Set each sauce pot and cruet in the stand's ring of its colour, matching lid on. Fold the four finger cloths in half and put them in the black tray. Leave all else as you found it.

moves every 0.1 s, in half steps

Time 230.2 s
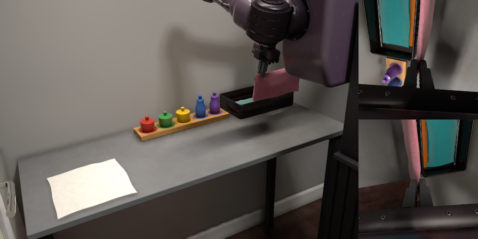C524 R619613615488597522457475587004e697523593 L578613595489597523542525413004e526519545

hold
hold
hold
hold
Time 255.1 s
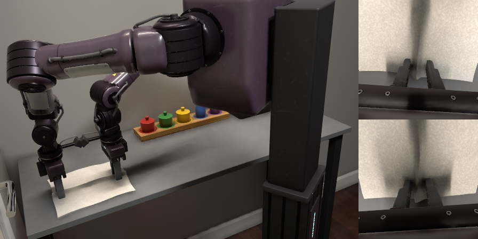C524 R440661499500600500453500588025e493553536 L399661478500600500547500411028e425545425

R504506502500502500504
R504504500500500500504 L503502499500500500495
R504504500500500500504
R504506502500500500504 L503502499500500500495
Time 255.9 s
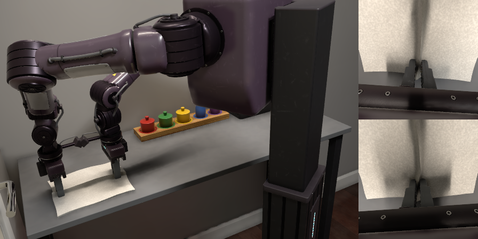C524 R440661499499600500454499589005e493553536 L399661478500600501546500411006e425545425

R504504502498500499504
L503504499499500502497
R504506502500500500504
L503502499
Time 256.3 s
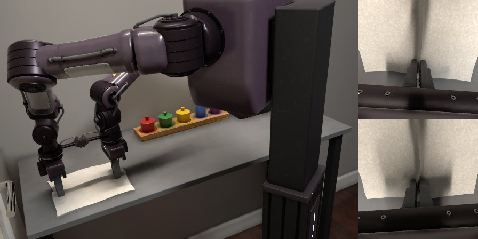C524 R440661499500600500454500589004e493553536 L399661478499600500546500411004e425545426

R504504500
hold
L503502499500500500504
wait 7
R504506502
hold
hold
R504498502 L503496499
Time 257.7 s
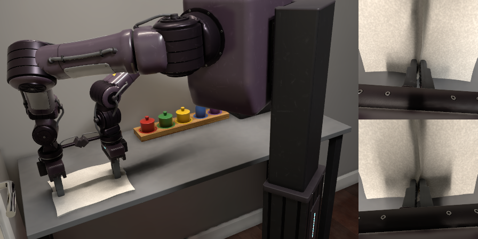C524 R440661499500600500454500589004e493553536 L399661478500600500546500411005e425545425

R504490502 L503486499
R504474500 L503470499
R504458500 L503456499
R504446500 L503446499
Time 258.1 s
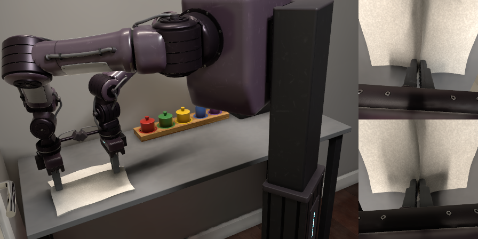C524 R440655499499600500454500589004e493550538 L399654478500600500546500411005e425542423

R506440501501500498500 L504440500
R504438502 L504436500
R502440501 L503438499499500497500
R505440503e501460507 L504438502e502470496
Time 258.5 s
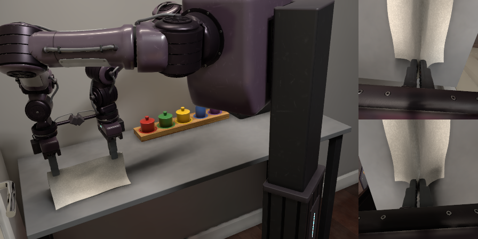C524 R440643499500600500454500589004e493543541 L399643478500600500546500411005e425535419

R508440506 L509440505500500500500e503468499
R515444514502498501500 L520444510501498503500
R526450524502496501500 L529450517502494501500
R530456533504494502500 L536454525502492501500
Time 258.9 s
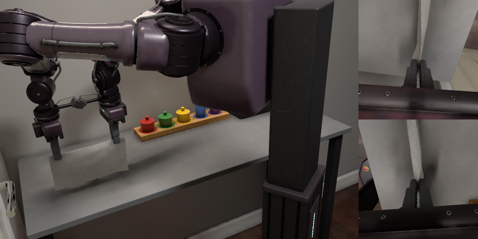C524 R444630503499600501452499587004e496534547 L404629481500600501549501413005e426529416

R533462537504492502500e520456531 L542460528504492502500
R536468539504492502500e523452530 L545466530504492502500
R538470540504492502500e527462534 L546470528504490502500
R540474541504490502500e530476538 L550476530504490502500
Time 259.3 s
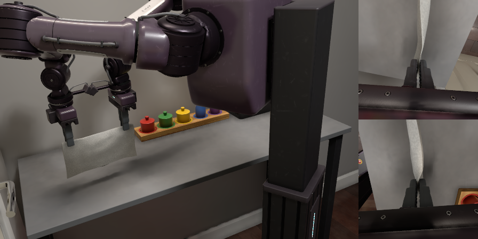C524 R451623512497600504446495584004e502525555 L413622487498600504555505416005e427526416

R541480543504490502500 L551480533504490502500
R540482545504490502500 L551482533503490504500
R540484545504490502500 L553484532504490505500
R542486544505490503500 L553486532505490503500
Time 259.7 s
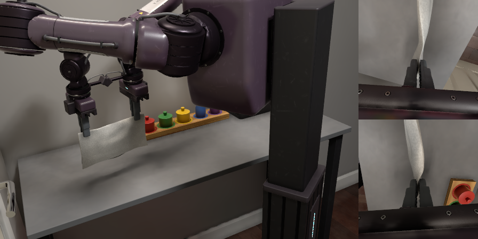C524 R460619522495600506440492580004e510521565 L424618495495600507561509421005e427525420

R543486542505490503500 L553486532504490502500e501492530
R543488542504490502500 L553486532504490502500
R542488544503490504500e544484532 L552486534505490503500
R542488544504490505500 L553490532503490504500
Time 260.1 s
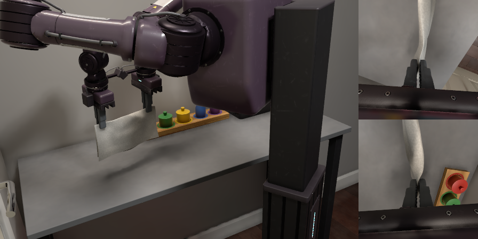C524 R468617530493599508435489575004e520517573 L434616501493599509566512425005e427524426

R543488542505490503500 L552490529503490504500
R543492542504490502500 L554490530504490505500e510480546
R541492543503490504500 L552492531505490503500e515474550
R543492542503488504500 L552492531503490504500e514486552
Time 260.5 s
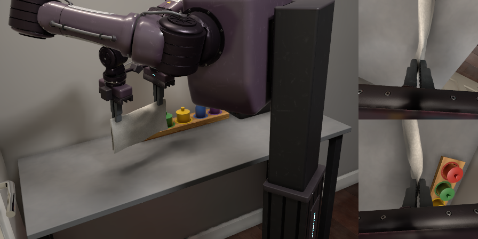C524 R478615541489599510429485569004e532515580 L447614509489599511571516432005e429520436

R542492542505488503500 L554494530503490504500e512498551
R542494542505490503500 L554494530503490504500e514500552
R542494542504490505500 L551494528504490502500e518496552
R544496541503490504500e575518525 L552496529504490502500e526482554
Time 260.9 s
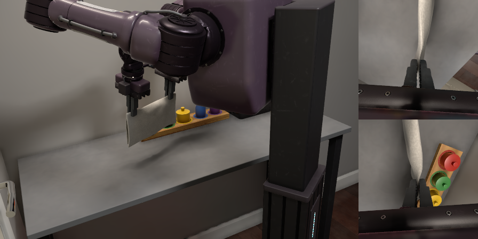C524 R486614550486598512425481563004e547516585 L457613515486598512575518437005e432519448

R543496540503490504500 L552496529504490505500e532478557
R537498537504490502500 L548496525503490504500e528490550
R532498530504492502500 L539498520504492502500e522498540
R521498520504494502500 L526500511e520496531
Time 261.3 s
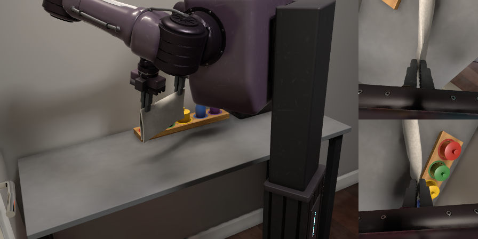C524 R495613559482598513421478557004e563519588 L468613522483598513579522443005e439516459

R512498511 L515500506502498501500e515492519
L506498501
L502498496500498500500
hold
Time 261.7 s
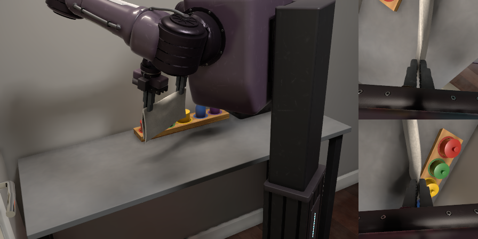C524 R496613560482597513420478556004e566520589 L469613522482598513580522444005e440514461

hold
hold
hold
R500498496 L500498496
L498500495
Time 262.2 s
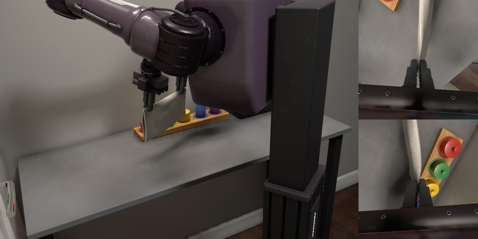C524 R496613560482598513420478556004e566520589 L469613522482598513580522444005e440514461

R500498496 L498500495
R500498496
hold
hold
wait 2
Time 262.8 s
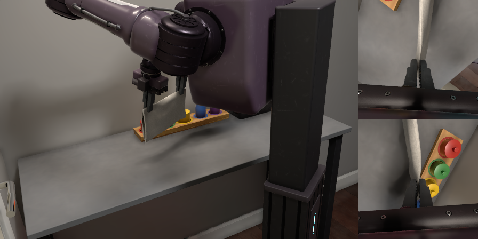C524 R496613560482598513420478556004e565520589 L469613522482598513580522444005e440514461

B499498498
B497491491
B494482482
B491473473
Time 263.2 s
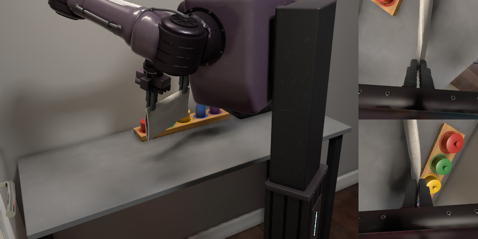C524 R499613562483598514421478558004e572520590 L471613524483598513579522443005e444514466

B487465464
B484458457
B482453452
B481449448
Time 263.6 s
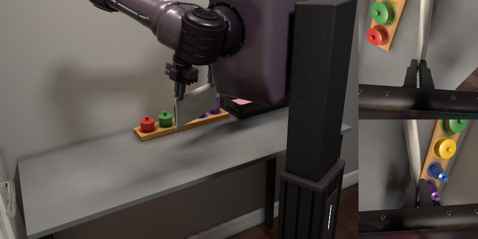C524 R531613579484598516430478568004e605520597 L499613546484598515570522432005e461514490

B480446445
B479445443
B479446444
B480449446
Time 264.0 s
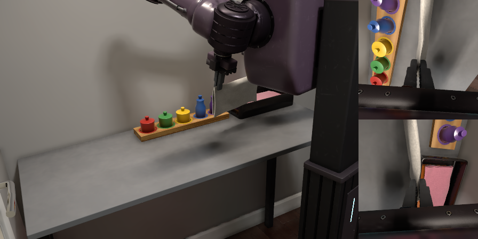C524 R574613595487598518443478579004e649520599 L537613567487598518558522421005e490514518

B482453451
B484457456
B487463463
B490471471
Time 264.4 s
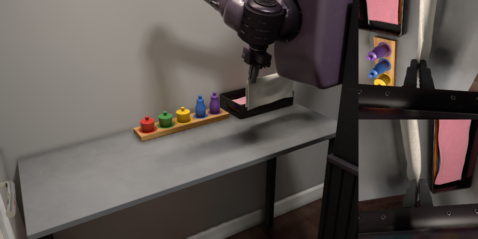C524 R606613600489597520453478585004e684520595 L566613578489598519547522415005e515514537

B493480479
B496489488
hold
hold
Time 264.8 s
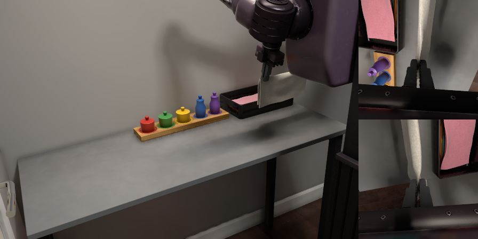C524 R621613601490597520458478588004e694520593 L579613581490598520543522412005e523514542

hold
hold
hold
hold
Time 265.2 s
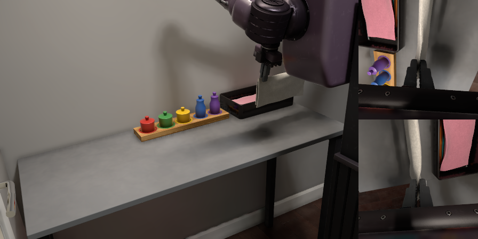C524 R620613601491598520458478588004e695520592 L578613581491598520543522412005e523515542

hold
hold
hold
hold
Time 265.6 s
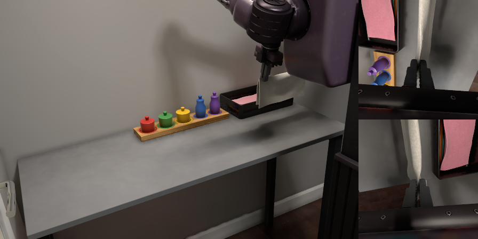C524 R620613601491597520458478588004e695520592 L578613581490598520543522412005e523514542

hold
hold
hold
hold
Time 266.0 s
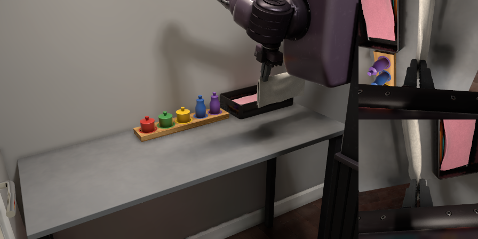C524 R620613601491597520458478588004e695520592 L578613581490598520543522412005e523514542

hold
hold
hold
hold
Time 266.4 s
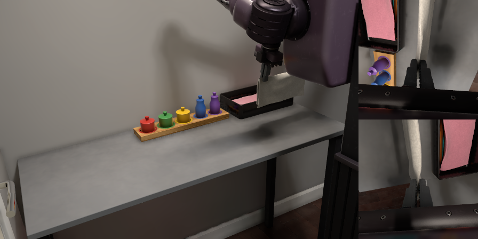C524 R620613601491597520458478588004e695520592 L578613581491598520543522412005e523514542

hold
hold
hold
hold
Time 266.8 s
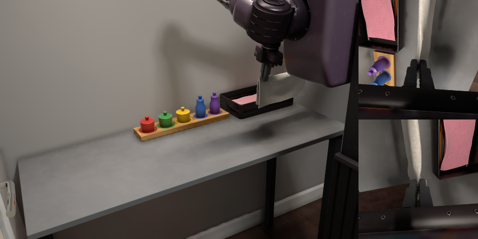C524 R620613601491597520458478588004e695520592 L578613581490598520543522412005e523514542

hold
hold
hold
hold
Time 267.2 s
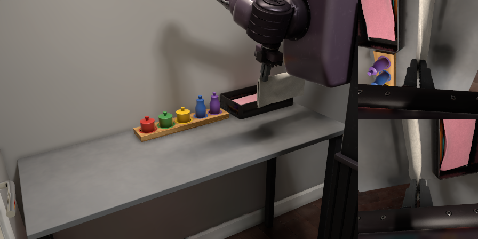C524 R620613601491597520458478588004e695520592 L578613581491598520543522412005e523514542

R498498504 L498498504
R497496510502500501500 L497498510502500501500
R494496521504500502500 L495496522504500502500
R492494534504500502500 L492494534504500502500
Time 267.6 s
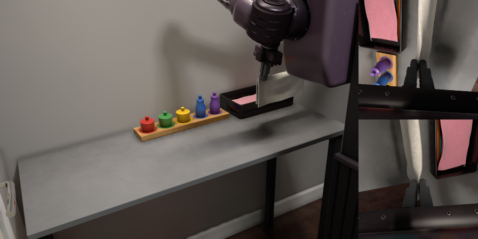C524 R619613604490597521458476587004e695520592 L578613584490597521543523413005e524515542

R490494542505500503500 L490496542505502503500
R487494547507500504500 L487496547507502504500
R486494549507500504500 L486496549507500504500
R483494550507502504500 L484496548507500504500
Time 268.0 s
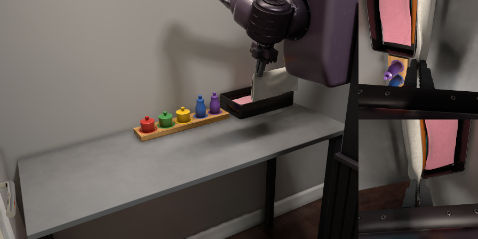C524 R617612615488596525458472586004e694521593 L575612595488596525542527414005e526515543

R482496549509502505500e483494507 L483496547509500505500
R481496546509500505500 L480496548510500503500e513496505
R476496546509500505500 L478496547510500503500e511500505
R476498546509500505500 L476496546509500505500e508506506
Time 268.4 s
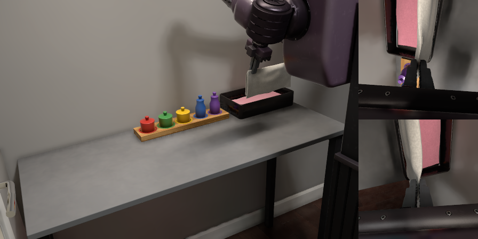C524 R612612627485594531459466585004e691520594 L571612606485594530541534415005e528515544

R474500545509500505500 L474500545511500505500e508508506
R474500545511500505500 L474502545511500505500e508510506
R476500546512500504500 L474502545511500505500e510510507
R477502544511500505500 L474502545511500505500
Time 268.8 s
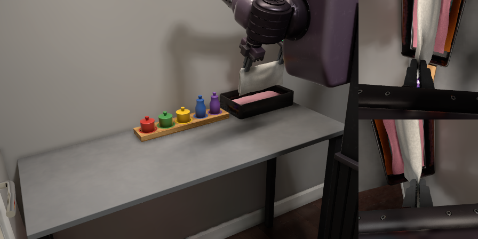C524 R608612636482592536460460582004e686520597 L566612616482592536540540418005e530516546

R474504545511500505500 L476502546512500504500
R474504545511500505500 L476504546512502504500
R475508544511500505500 L475510544511500505500
R476514542511500505500 L476514542511500505500
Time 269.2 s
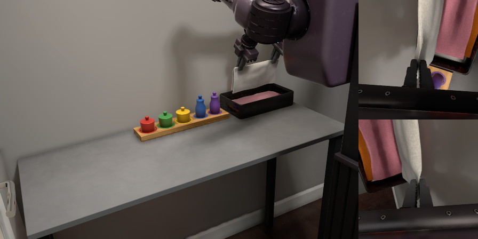C524 R602614648479588543462452579004e682523599 L560614628479588543538548421005e532520547

R480520539509500505500 L480520539509500505500
R481526533507500504500 L481528533507500504500
R486532522 L486532522
R492532512e484532510 L492532512
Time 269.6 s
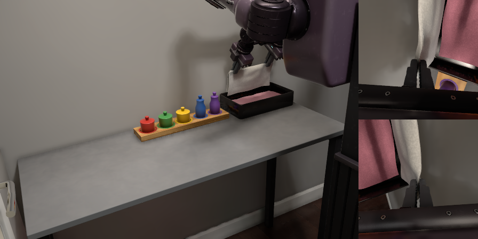C524 R598620656477585547463448577004e677527601 L557620636477585547537553423005e534526550

R496522503e493526505 L495524502
R498512499e494516504 L499512497e496526503
R499504497 L500504496
hold
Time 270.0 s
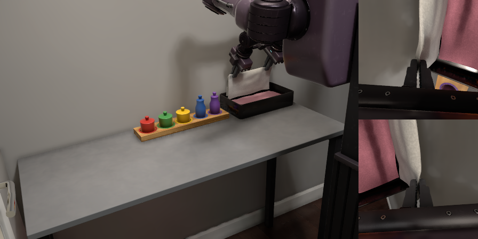C524 R597624657477585547463447577004e677531602 L556624637477585547537553423005e534530550

hold
hold
L499498497
hold
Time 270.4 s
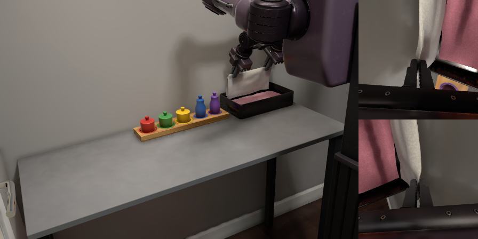C524 R597624657477585547463447577004e677531602 L556624637477585547537553423005e534530550

hold
hold
hold
hold
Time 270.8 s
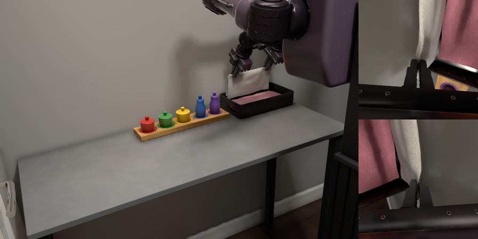C524 R597624657477585547463447577004e677531602 L556624637477585547537553423005e534530550

hold
hold
R503500495 L500500496501500498500
R505502491499500497500 L502504492499500497500
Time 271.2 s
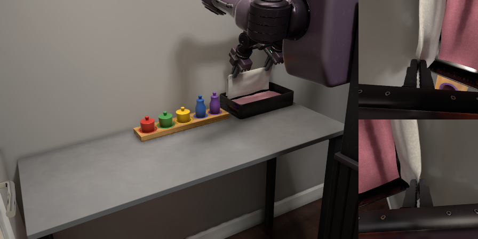C524 R598625657477585547463448577004e677531602 L556625637477585547537552423005e533530550

R507506486497500496500 L506506485495500497500
R508510480495500497500 L509508478493500496500
R511510474493500496500 L512508472493500496500
R513506471491500495500 L511508470493500496500
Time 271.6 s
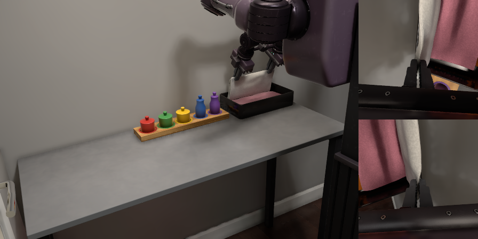C524 R599627653479588544462452579004e678531602 L558627633479588543538548421005e533531550

R514506469493500496500 L512508468493500496500
R515508467493500496500 L514508469493500496500
R514510469493500496500 L514510469493500496500
R513512471493500496500 L513512471493500496500
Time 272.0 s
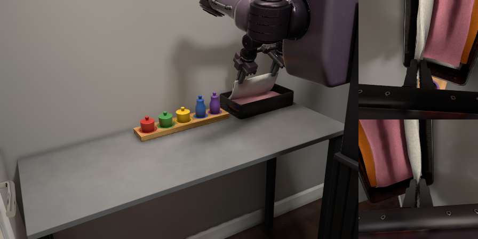C524 R603629646482591538460458581004e680531601 L562629626482591538540542418005e531531550

R512514472493500496500e497502501 L510516471495500497500
R512516472495500497500e497500501 L510518471495498497500
R511518474496500498500 L509518473495498497500
R510520476495500497500 L510520476495500497500
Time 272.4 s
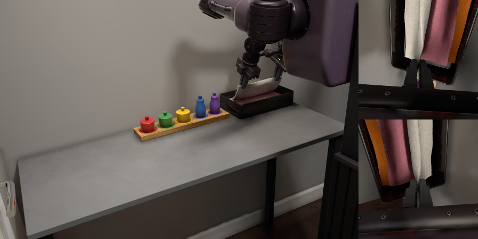C524 R606634641483592534460462583004e681532601 L564634621484593534541538417004e531533549

R509522478 L508522480e507510504
R508524480496500498500 L508524480496500498500
R507524481496500498500 L507524481
R506524483 L507526481496500498500
